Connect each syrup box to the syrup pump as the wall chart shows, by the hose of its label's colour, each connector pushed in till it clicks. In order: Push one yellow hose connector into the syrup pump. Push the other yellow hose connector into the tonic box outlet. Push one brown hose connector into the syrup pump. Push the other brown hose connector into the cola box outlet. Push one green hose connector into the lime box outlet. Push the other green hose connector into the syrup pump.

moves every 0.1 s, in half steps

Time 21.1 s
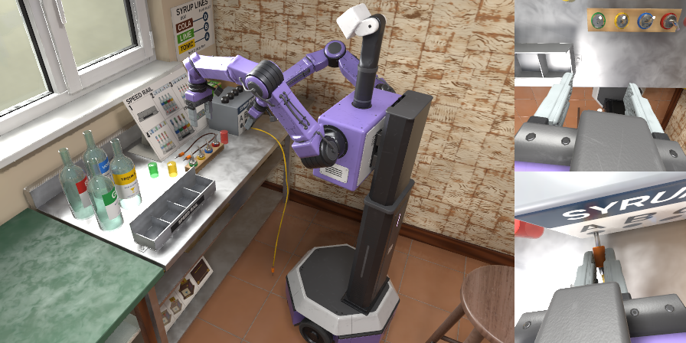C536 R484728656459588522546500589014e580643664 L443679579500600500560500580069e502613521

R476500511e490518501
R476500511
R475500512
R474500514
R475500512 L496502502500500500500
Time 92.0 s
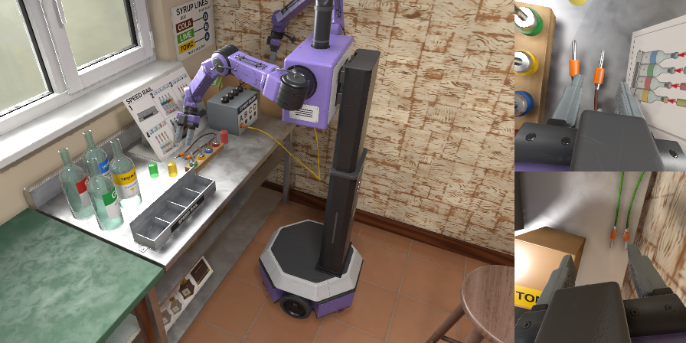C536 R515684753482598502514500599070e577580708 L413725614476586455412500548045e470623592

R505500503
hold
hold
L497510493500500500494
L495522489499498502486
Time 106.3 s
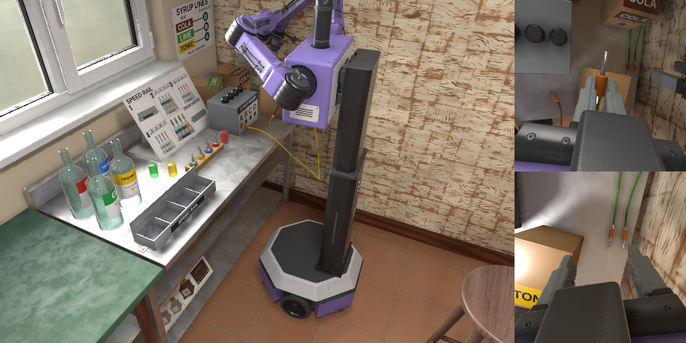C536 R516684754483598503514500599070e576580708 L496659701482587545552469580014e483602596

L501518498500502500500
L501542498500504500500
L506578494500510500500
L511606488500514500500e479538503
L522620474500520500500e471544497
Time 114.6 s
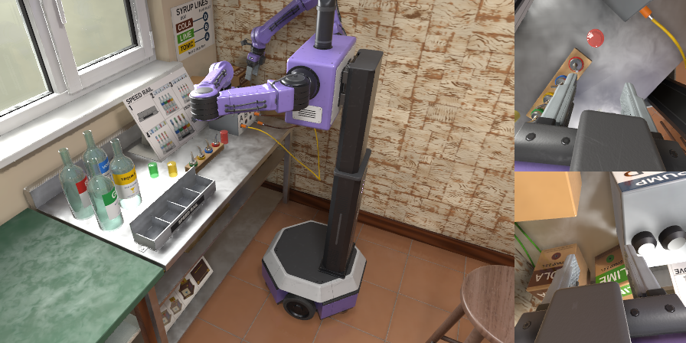C536 R488688712478597512453500412061e574590715 L462695623500597526600499503059e460634524

B471500500
B485500500
hold
hold
hold
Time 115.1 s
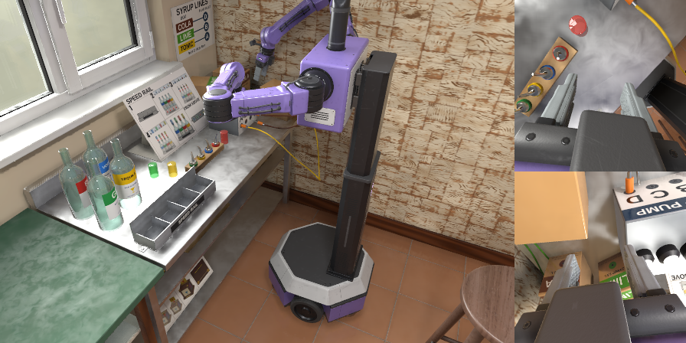C536 R498688708477597512453500412061e582590712 L471694619499597526600500503059e467634521

hold
hold
hold
hold
hold
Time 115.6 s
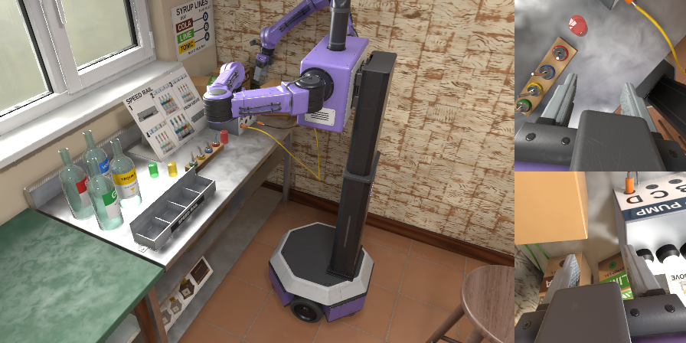C536 R498687708477597512453500412061e581590712 L472694619499597526600500503059e467634521

hold
hold
hold
hold
R499508487503500502497
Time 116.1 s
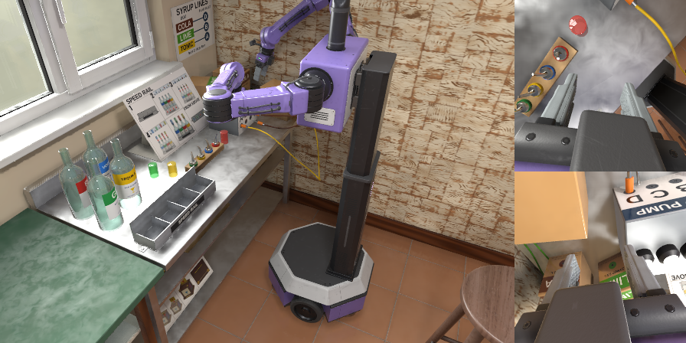C536 R498687708477597512453500412061e581590712 L472694619499597526600500503059e467634521

R500518471507500504500
R502532443514500507494
R503546420519500511488e424460452
R503556401523498513500e399464442
R505564395524496514494e385484442
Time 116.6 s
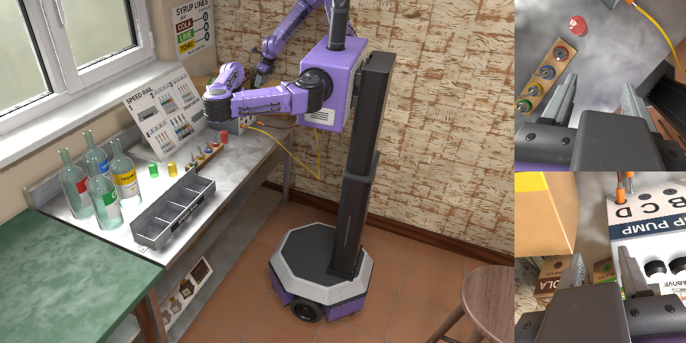C536 R498694697473594522452507412046e570584705 L472694619499597526600500503059e467634521

R505570398524496514500e371508445
R505578402526496515495e360534447
R505586412527496518500e351562446
R506594422527494518500e350586441
R507596447526494519500e365600444
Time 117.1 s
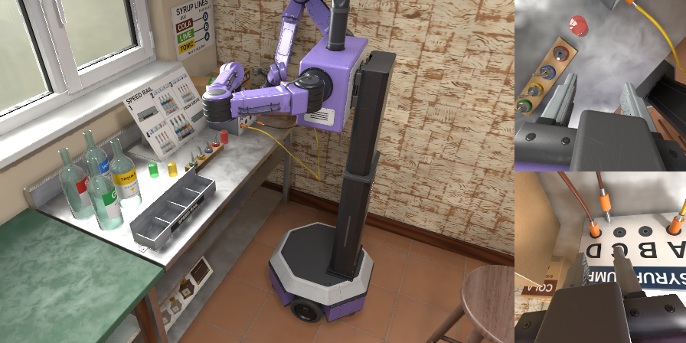C536 R500708680464586537454518413035e542591693 L472694619499597526600500503059e467634521

R506594470522494517500e389604450
R507576490517494514500e425590465
R505556503512496508500
R504532505507498504500
hold
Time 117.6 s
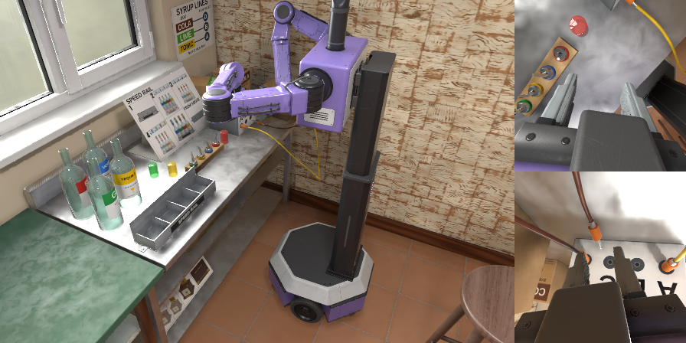C536 R501725675455576547455526415035e526608686 L472694619499597526600500503059e467634521

hold
hold
hold
R497512508500500500497
R492524512
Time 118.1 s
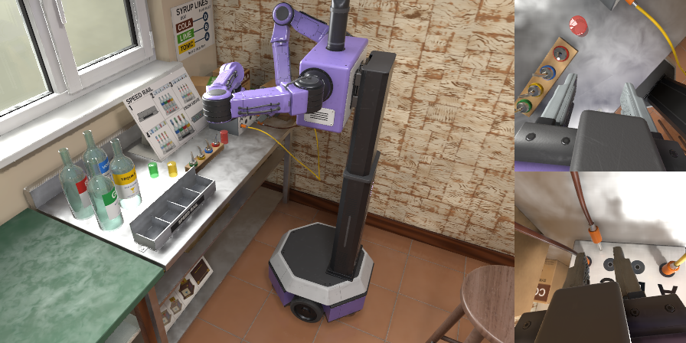C536 R501726676455576547455526415032e525609685 L472694619499597526600500503059e467634521

R492538516
R492544516
R496540514
R499530509497500501497
R499520504487500508500
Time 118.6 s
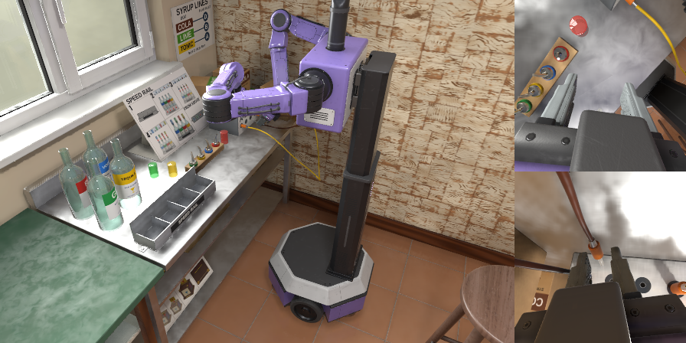C536 R499734678455576547455526415029e523615686 L472694619499597526600500503059e467634521

R500514500474500514495e528512552
R500512500465500520500e542512571
R500514500461500519500e548514573
R498514499471498514495e535512552
R496510499483498508500e524512533
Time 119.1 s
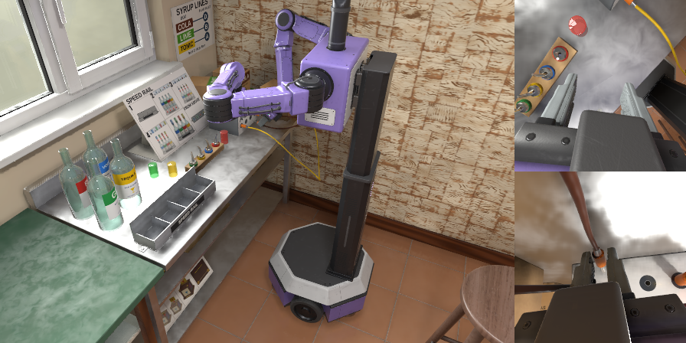C536 R500736679446578532453503412020e530617697 L472694619499597526600500503059e467634521

Re512502515
hold
hold
hold
R500500500500500500480
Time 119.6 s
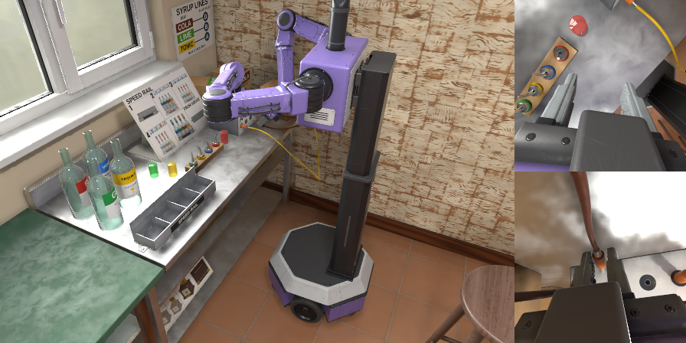C536 R499736679445578529454500411019e531618699 L472694619499597526600500503059e467634521

hold
hold
hold
hold
hold
R509482494496500495500
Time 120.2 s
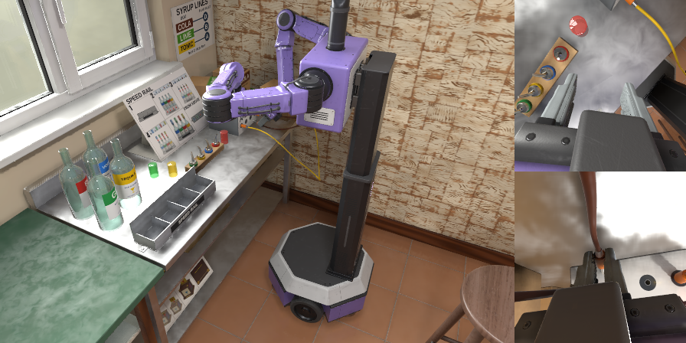C536 R499736679445578529454500411014e531618699 L472694619499597526600500503059e467634521

R517460489493502488500
R528424487490504479500
R534396489484508473500
R534376499482516469500
R532370509481522468500
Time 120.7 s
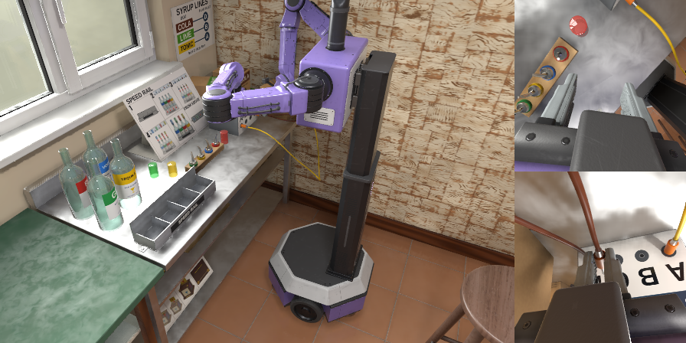C536 R505719677459588524449500414014e539597695 L472694619499597526600500503059e467634521

R524382521484522473500
R516398527486522478500e571372379
R508412534488522482500
R497424544491520489500
R485432552495518497500
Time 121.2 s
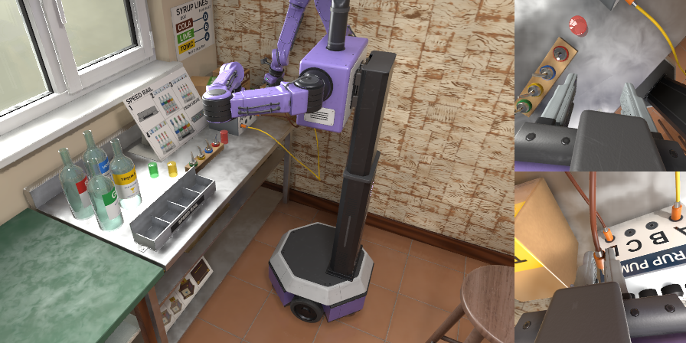C536 R508699684476595521437501423014e553571671 L472694619499597526600500503059e467634521

R481440557496518499500
R486448568496516499500
R485452591496516499500
R479458611499514502500
R471470627502510504500
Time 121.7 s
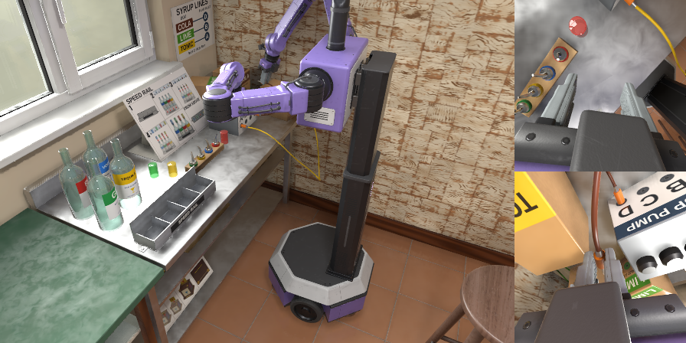C536 R504690698477595521429499429014e568571686 L472694619499597526600500503059e467634521

R466486634506502506500
R465504640506494509500
R465520640505488511500
R466534638506482513500
R469550633506480513500
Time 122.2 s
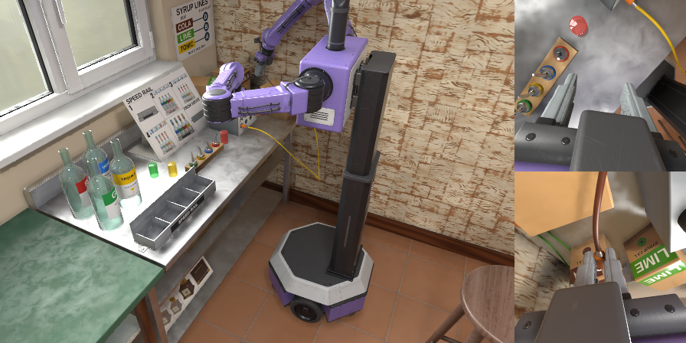C536 R496692728470593522433496426014e573582703 L472694619499597526600500503059e467634521

R471566623506476513500
R473582612504476512500
R477600595503474509500
R482612582502476508500
R488612562503478507500
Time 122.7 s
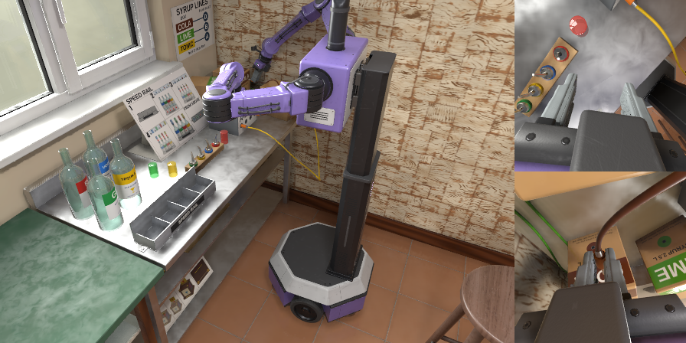C536 R491710749461591517447493415014e574604719 L472694619499597526600500503059e467634521

R493604546504482505500
R496586531502484504500
R497568519502488504500
R498548511502492501500
R497530505502494501500
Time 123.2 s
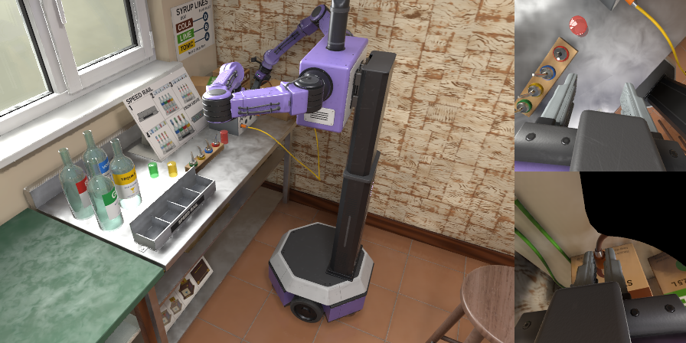C536 R491726755459590514455493411014e572620723 L472694619499597526600500503059e467634521

hold
hold
hold
hold
R495504504
R488506507498500499500
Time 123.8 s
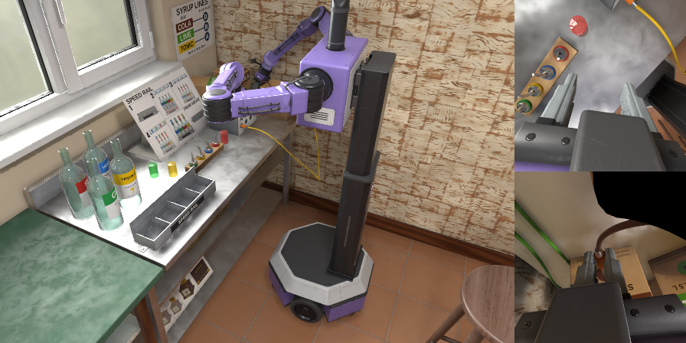C536 R490727755458590514456493411014e571622723 L472694619499597526600500503059e467634521

R482504509
R478502512
R476500511
R475502512
R474502514
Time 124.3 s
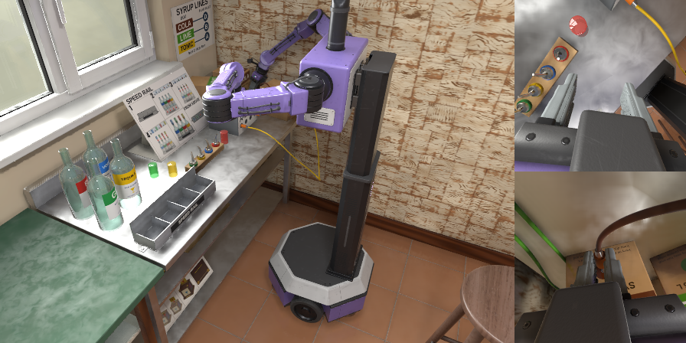C536 R486728757459590513456493411014e568625723 L472694619499597526600500503059e467634521

R476504515
R474504514
R474504514
R470502516
R467502517
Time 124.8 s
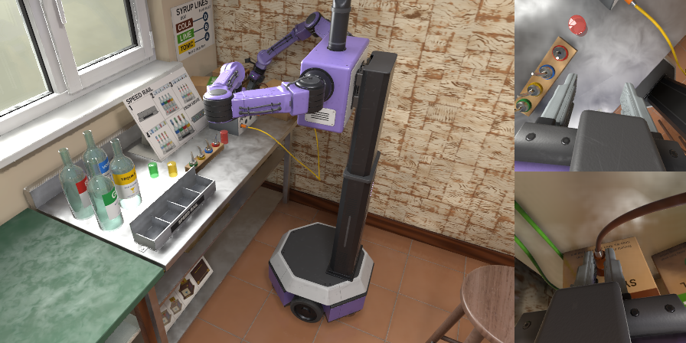C536 R482728759460591513456493411014e565628722 L472693619499596526600500503059e467634521

R474502514
hold
hold
hold
R492502504
R496500502502500504515e509502504
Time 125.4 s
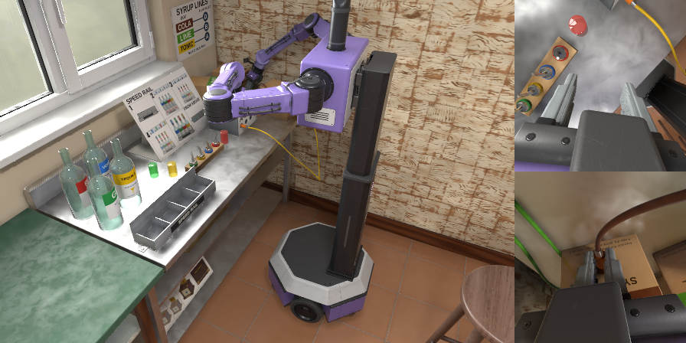C536 R481728759460591513456493411014e563629722 L472694619499597526600500503059e467634521

R496500502502500504514
hold
hold
R504494498
R509478497500502500500
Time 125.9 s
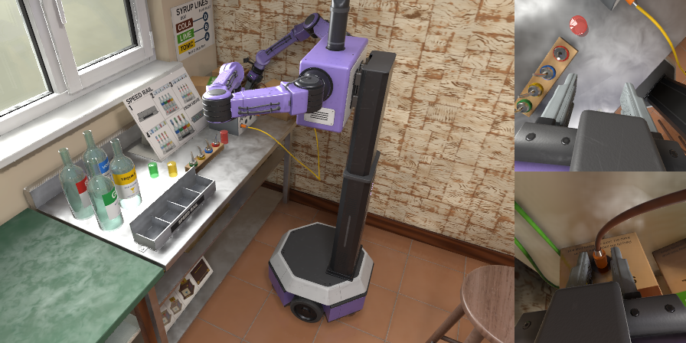C536 R480728760458590514456493410028e564629722 L472694619499597526600500503059e467634521

R517458497500506500500
R528436497500524500500
R539424499500546500503
R545436501501566498500
R544454506501578498500e457402460
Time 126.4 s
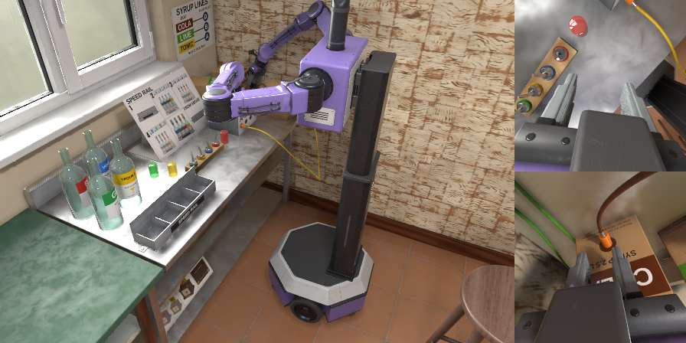C536 R487716759463590524435493425031e568615721 L472694619499597526600500503059e467634521

R541476511501582498500e433418448
R539488514501584498500e421436442
R536496514502584497500e415454441
R536498512502584497503
R535500509502584497500
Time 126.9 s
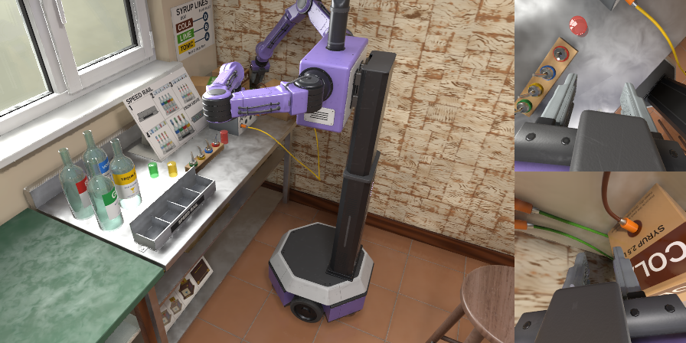C536 R495714762483590540404494473034e553603711 L472694619499597526600500503059e467634521

R534502506502584497500
R533502505502584497500
R534504503501584498503
R532502502499584497500
R534502499499584497500
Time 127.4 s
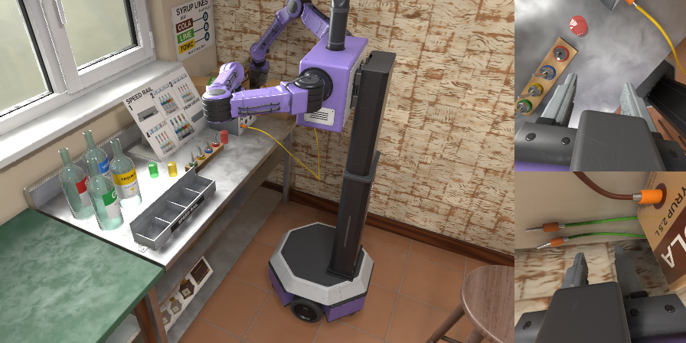C536 R501714763510590543405496532037e543604704 L472694619499597526600500503059e467634521

R533502498499582497500
R533502498499582497500
R533504498499582497500
R531504497499582497504
R529502496498582499500
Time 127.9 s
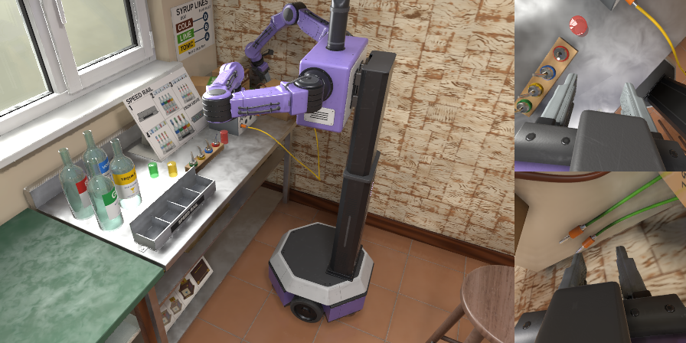C536 R508715762534590529439497579041e538611703 L472694619499597526600500503059e467634521

R529502496497582498500
R531502494497582498500
R529504493497582498500
R528508494498582499500
R525514495498582499504
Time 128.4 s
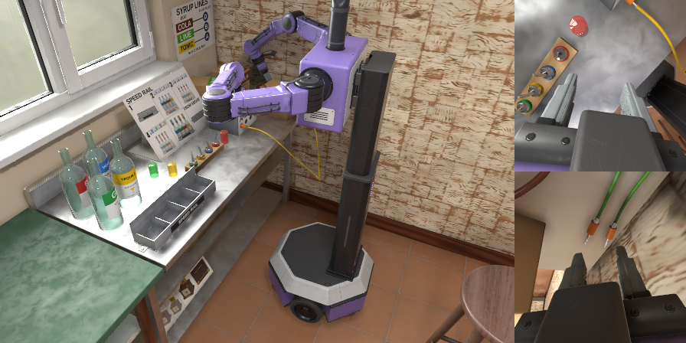C536 R514716761544589504493499600041e538621706 L472694619499597526600500503059e467634521

R523528494498578499500
R521542494497572501500
R515550496497552501500
R511550498498530499500
R504536498
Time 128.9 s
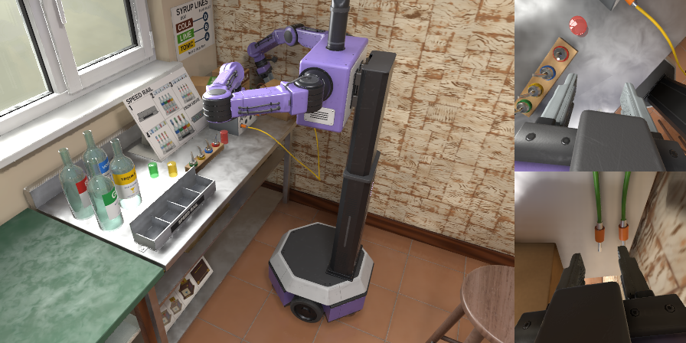C536 R517723760543589486532500595045e540636710 L472694619499597526600500503059e467634521

R501520498500504500500
hold
R500500500
hold
hold
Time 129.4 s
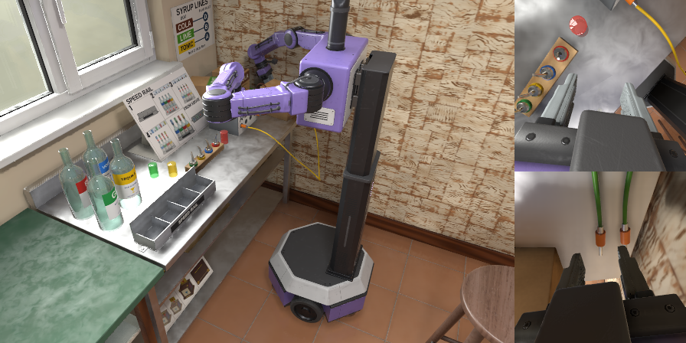C536 R517725760543589485534500594045e540639710 L472694619499597526600500503059e467634521

hold
R503510499502502501493
R508522498502506504486
R513540499502508504500
R513550499501508506500
R508550498501506506500
